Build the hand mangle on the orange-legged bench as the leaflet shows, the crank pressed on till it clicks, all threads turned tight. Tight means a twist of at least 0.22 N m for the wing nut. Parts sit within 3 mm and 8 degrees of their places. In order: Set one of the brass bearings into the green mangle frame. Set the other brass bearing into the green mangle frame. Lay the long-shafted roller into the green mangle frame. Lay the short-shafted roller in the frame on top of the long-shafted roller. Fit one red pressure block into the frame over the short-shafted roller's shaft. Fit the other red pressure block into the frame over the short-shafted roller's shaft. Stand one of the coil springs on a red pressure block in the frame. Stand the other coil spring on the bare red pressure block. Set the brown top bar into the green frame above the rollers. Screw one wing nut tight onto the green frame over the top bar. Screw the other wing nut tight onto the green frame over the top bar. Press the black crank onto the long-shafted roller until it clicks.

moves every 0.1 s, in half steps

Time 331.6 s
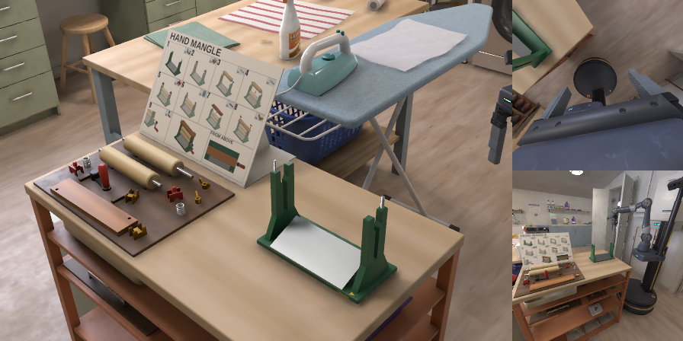C533 R611651484500600500591500542110e613570403

hold
B499502499
B498508496
B497517492
B495526488
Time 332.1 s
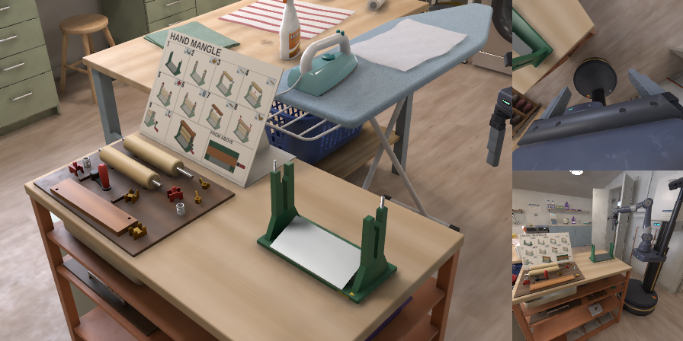C533 R609651481500600500591500541110e610570400

B493533484
B491540480
B490547477
R498498498 B490553474
B489559472
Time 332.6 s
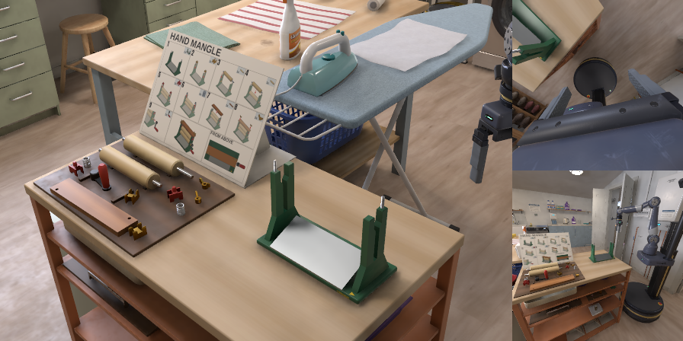C533 R598651467500600500594500533110e594570388

B488562470
B487565468
B486569466
B486570466
B487570467
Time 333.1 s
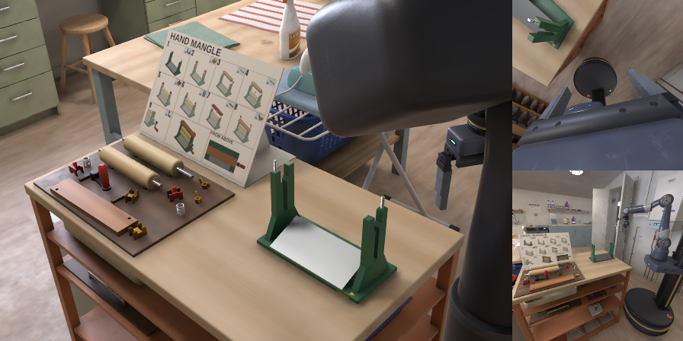C533 R579650448500600500598500521110e566570370

B487568467
B487567467
B488563469
B489559472
B489554474
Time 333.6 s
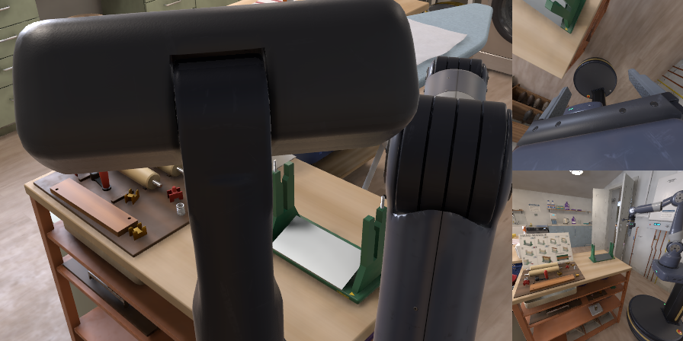C533 R559651433500600500600500510110e537570357

B490549476
B491542479
B493535483
B494527487
B496519491
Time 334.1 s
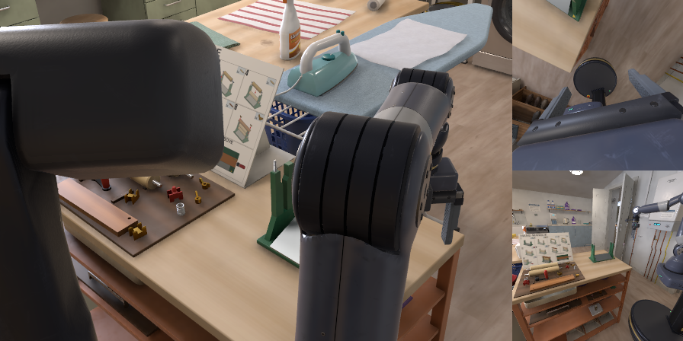C533 R547651425500600500600500503110e518570350

B498510495
B501506498
B506512500
B512525501
B518538501
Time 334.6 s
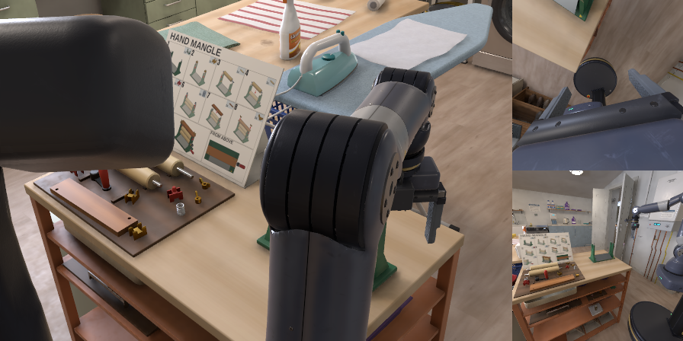C533 R540651428499600500600501503110e511570352

B523547501
B525550501
B525550501
B522544500
B517535500
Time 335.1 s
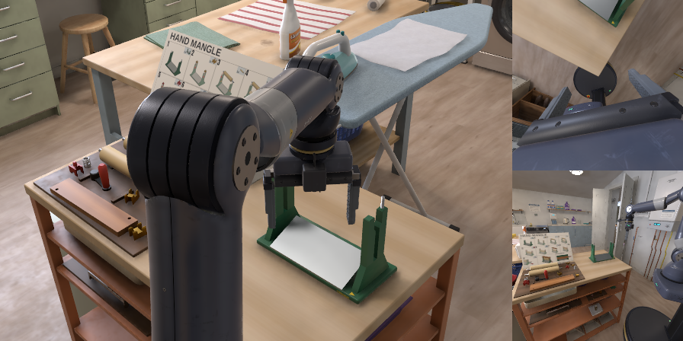C533 R513651440500600500600500503110e485570364

B511522501
hold
hold
hold
hold
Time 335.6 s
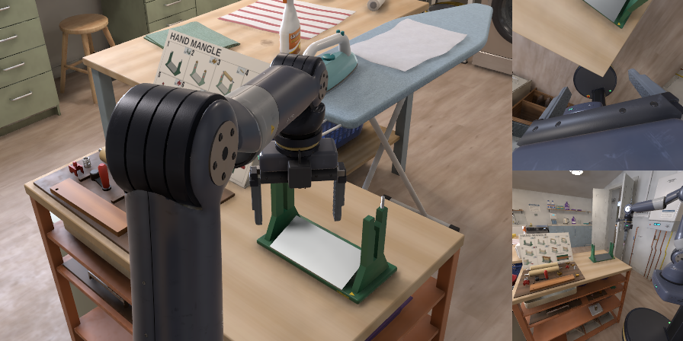C533 R510651442500600500600500503110e479570366

R486506510496490500500
R474514524494478500460
R458524538490468498460
R446532548486458496460
R436536556486450496460
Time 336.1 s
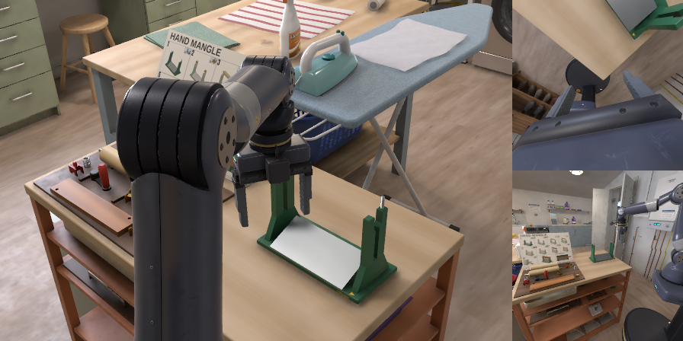C533 R499656451503600491595500531087e479573376

R432538560484446494460
R430538562486446492460
R430538562486446492460
R430538562486444490465
R432538560488446488500
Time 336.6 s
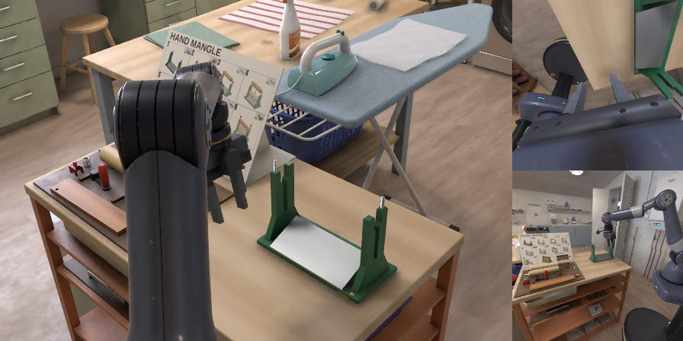C533 R480667468519597482568501574042e472582397

R430540560492446486500
R430540562492444486500
R432538560494444484500
R430538562494444484500
R430538562496446484500
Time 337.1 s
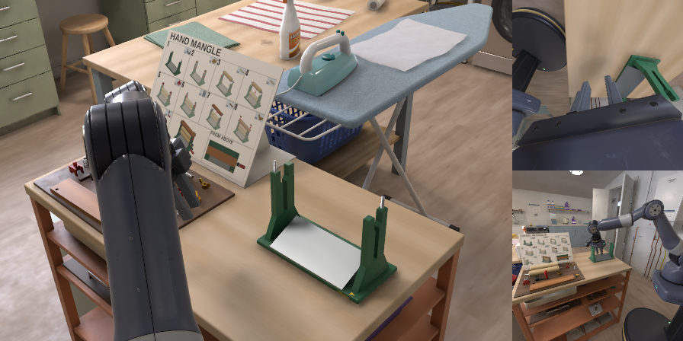C533 R461678485540591491522501598030e458596412

R430538562498446484500
R430538560502444482500
R432538560504444482500
R432538562504444484500
R432538562506444484500
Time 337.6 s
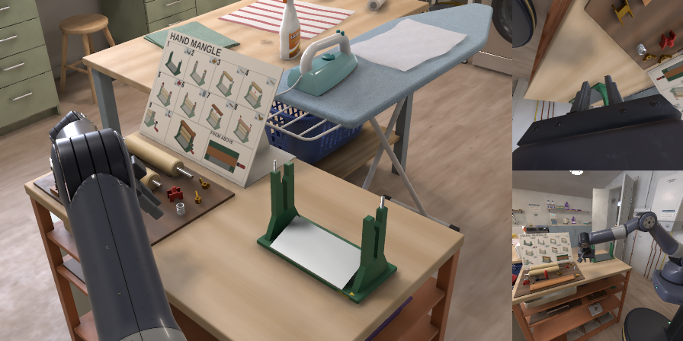C533 R442689502553583516470501595030e443610419

R436536558508448486500
R444532552508452488500
R454530544508460490500
R464526534508468492500
R478524520506478496500
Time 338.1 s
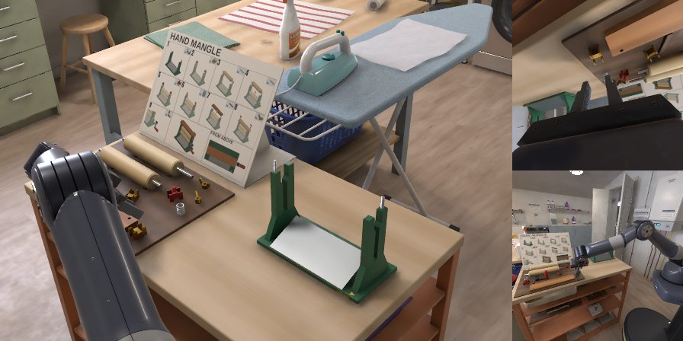C533 R428698514551576541437501578030e434620421

R492520508504488500500
R500512502
R502504500
R502498498500500500500
hold
hold
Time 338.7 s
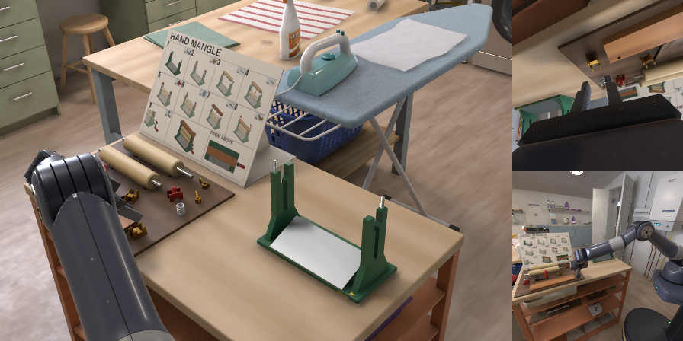C533 R427700515549576543434500575030e434621421

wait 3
R504498498
R506496496
hold
R502498498
hold
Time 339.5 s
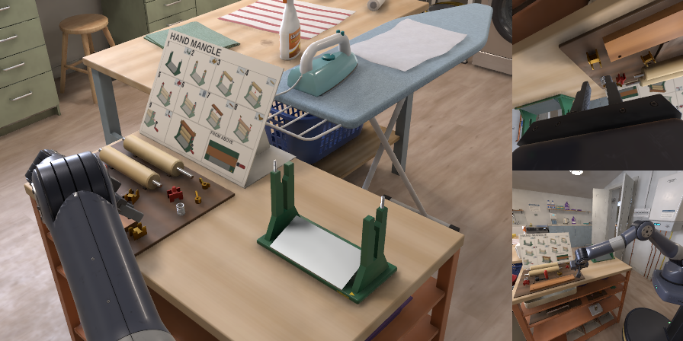C533 R428700515549576543434500576030e434620421

hold
R500516498
R498534500
R498544500
R500544500
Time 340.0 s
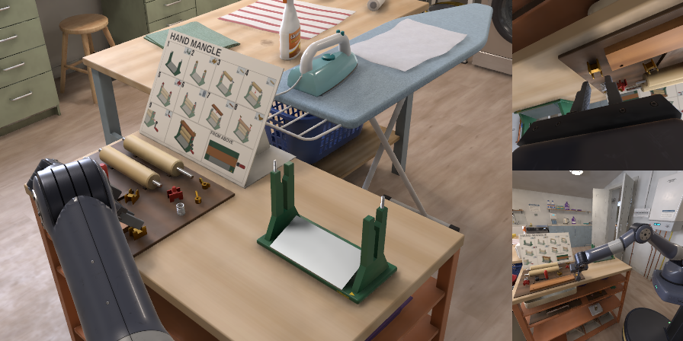C533 R427706515549576543435500576030e433624423

R502536500
R502526498
R502510498
hold
R502498498500500500471
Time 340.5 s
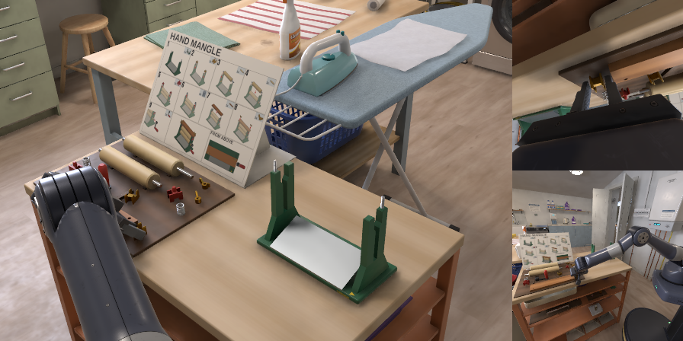C533 R427712515549576543435500576030e433628424

hold
hold
hold
hold
hold
R502480498
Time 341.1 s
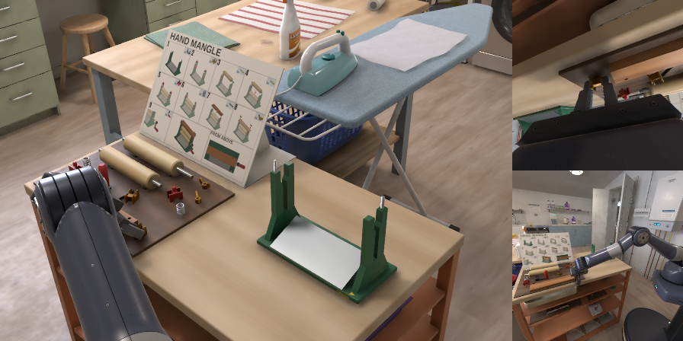C533 R427712515550576543435500576021e433628424

R504458498
R518436498
R540426498500498500500
R564426496
R584434496
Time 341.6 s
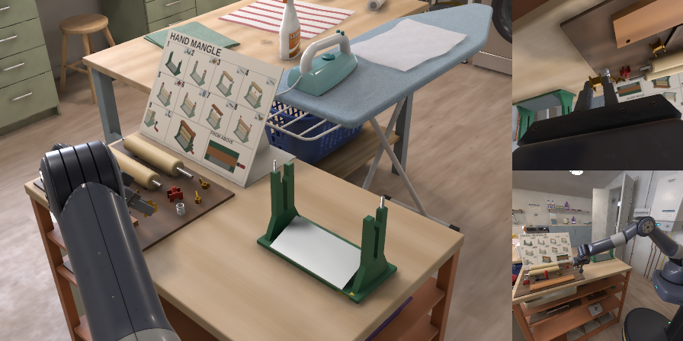C533 R437695515549576543434500575021e438616421

R594442496500498500500
R596446497
R596448495500498500500
R598448495
R596448495500498498500
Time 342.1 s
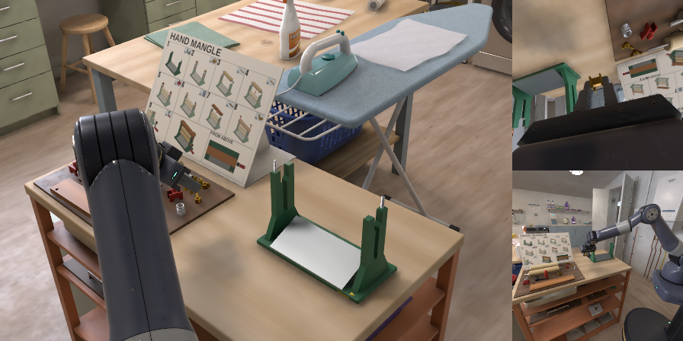C533 R463681514548576544432500574021e453601415

R596448497
R596448497502498500500
R598448495
R598446495500498500500
R594450496
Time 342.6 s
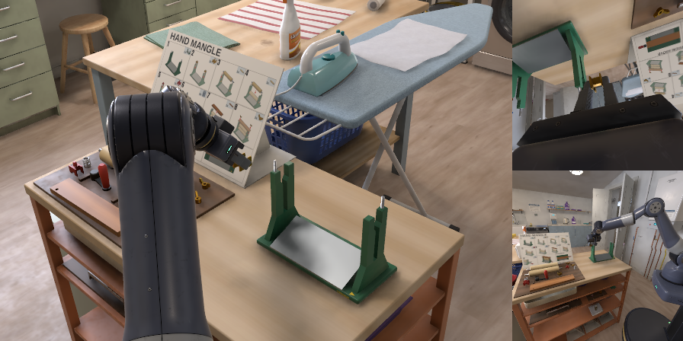C533 R489668514547575546431500572021e466592409

R588454494500498500500
R578458494
R566468496
R554478496500498498500
R536496496
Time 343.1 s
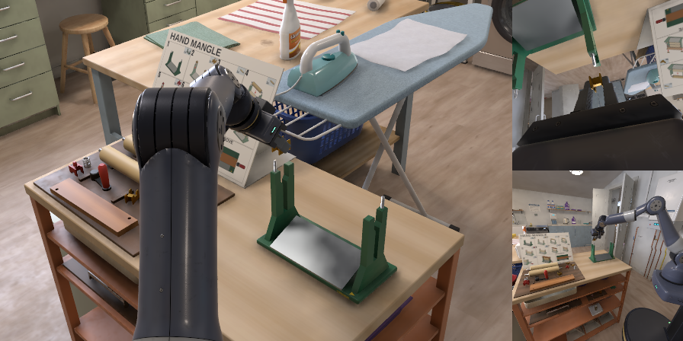C533 R507660513547575546429500571021e475589406

R518508496
R506510498
hold
R500500498
hold
hold
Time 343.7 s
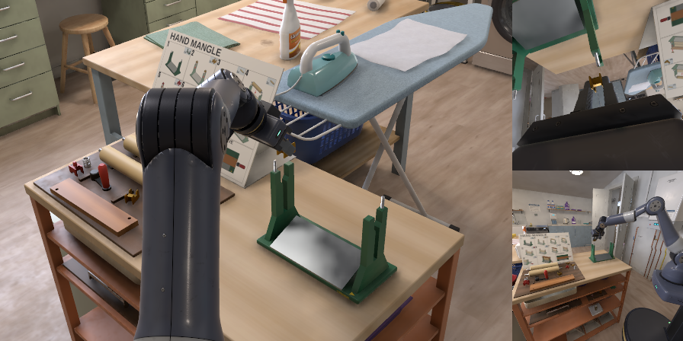C533 R508662513547575546429500571021e476590406

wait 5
R496500500502500502500
R492504504
R490506504
R492508504500498500500
R496518502
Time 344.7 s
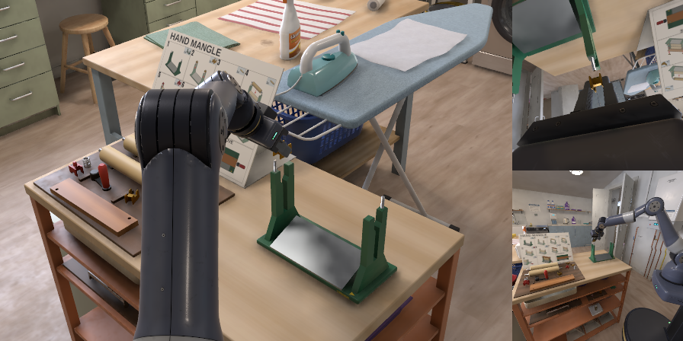C533 R506663514546575547429499570021e475590407

R498534500
R500552498
R502562498
R502564498
R500564498
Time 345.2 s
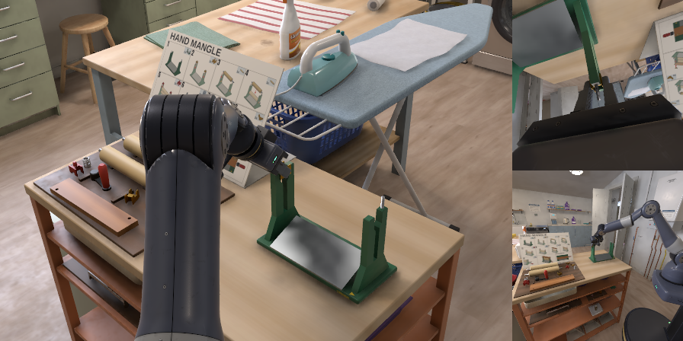C533 R506677515546575547429499570021e475595412

R500564498
R500566496
R500558496
R500550496
R500538496
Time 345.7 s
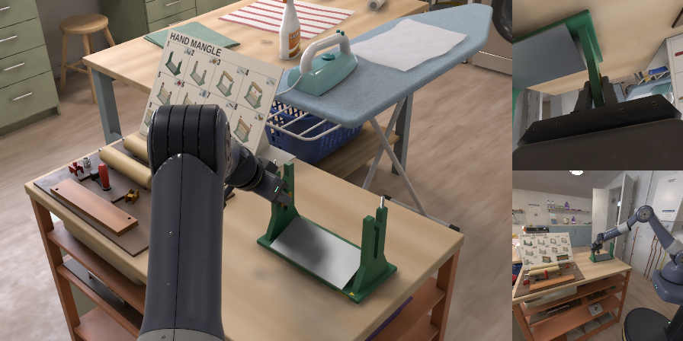C533 R506694515546575547429499570021e476601418

R500524498
R500510498
R500504498500500500510
hold
hold
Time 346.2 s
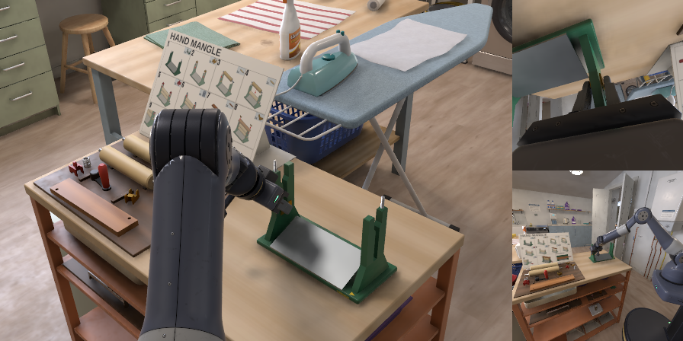C533 R506698515546575547429500570030e476603419

hold
R500498498
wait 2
R494486490
R484472480
R474454472
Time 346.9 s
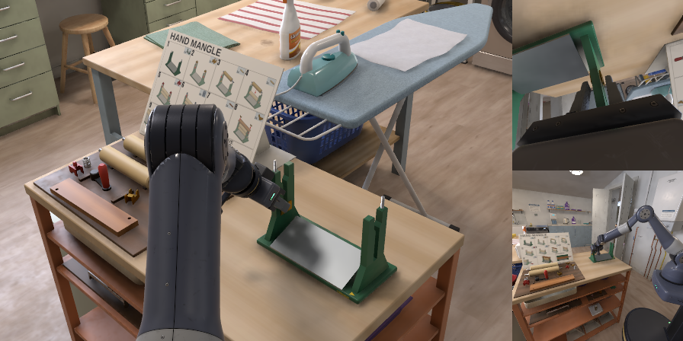C533 R504694512546575547429499570031e475600417

R470442468
R470426468
R476414474
R486410484
R496412494
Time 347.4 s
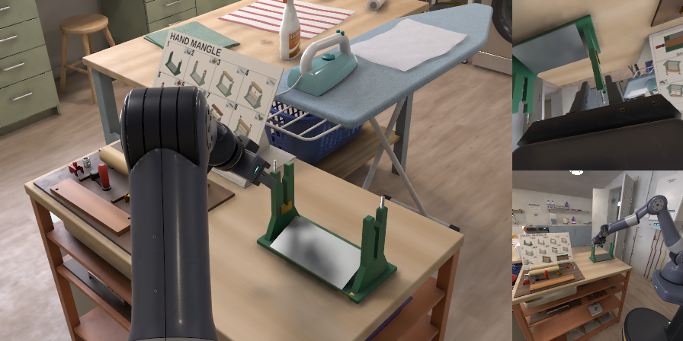C533 R497673506546575547429499570031e471589405

R502424498
R502434498
R502448498
R502460498
R502476500
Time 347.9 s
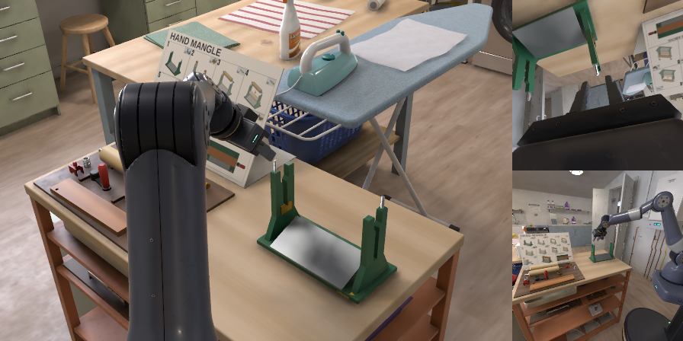C533 R498658506546575547429500570031e471584400

hold
hold
hold
hold
B502504495
B505511487
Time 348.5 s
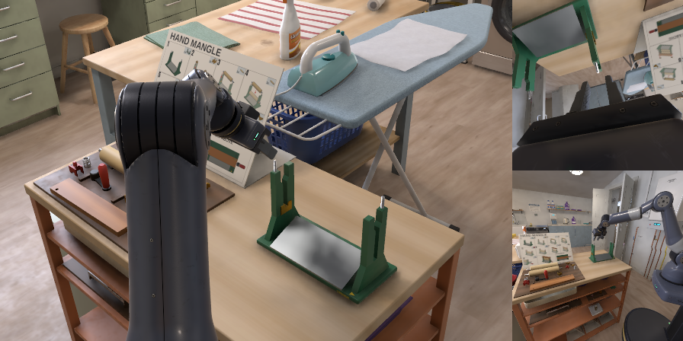C533 R499658506546575547430499571031e471584400

B509520479
B513527471
B518535461
B521541454
B524547447
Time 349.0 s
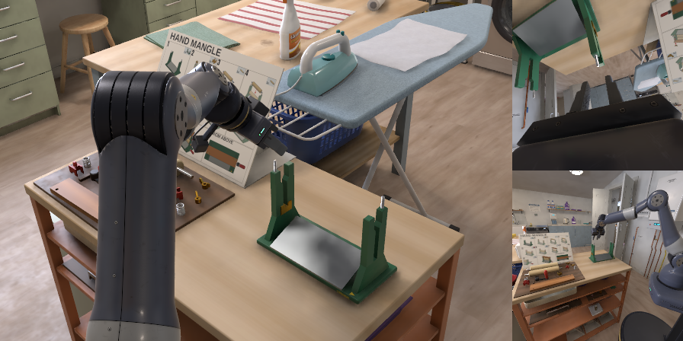C533 R504658510552575540440499580031e464584407

B527551443
B530555438
B531558434
B532561430
B533561430
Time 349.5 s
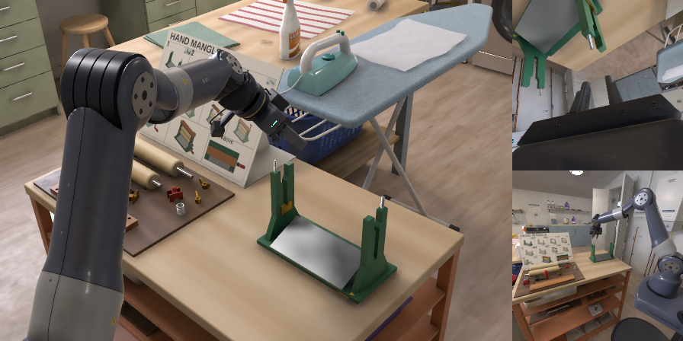C533 R516658514561575526461499592031e452584424

B534562429
B532560432
B531559433
B529555438
B527551442
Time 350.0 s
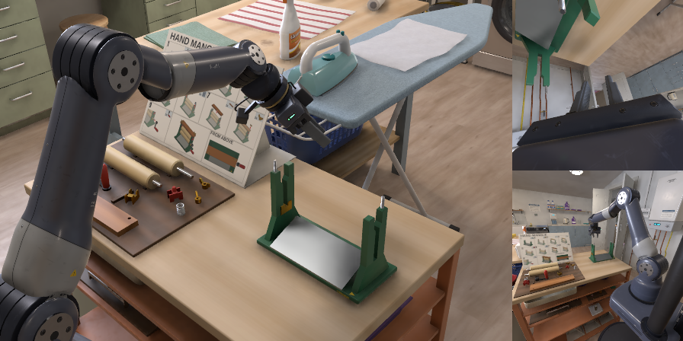C533 R529658516565575510485500599031e444584445

B525547447
B521541454
B517534462
B514528469
B510520478
